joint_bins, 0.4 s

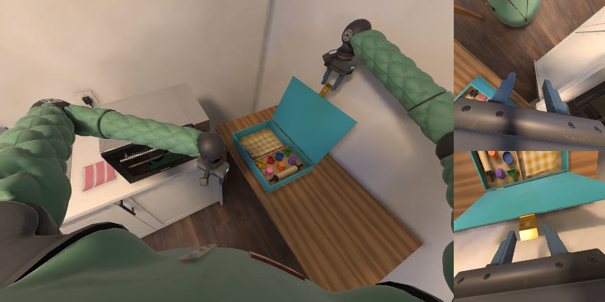R joints 70 38 -58 77 70 -104 84, 939 -329 424, 0 0 -100, 80 61 0, 50. L joints 67 48 -95 140 62 -88 76, 442 120 263, 0 0 -100, 30 96 0, 50. Torso joints 921. Base. Camera 140 13 872, 59 11 -80, 18 -98 0

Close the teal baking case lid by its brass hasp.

128 128 128 128 128 127 128 102 128 128 128 128 128 128 128 116 128 128 128 128
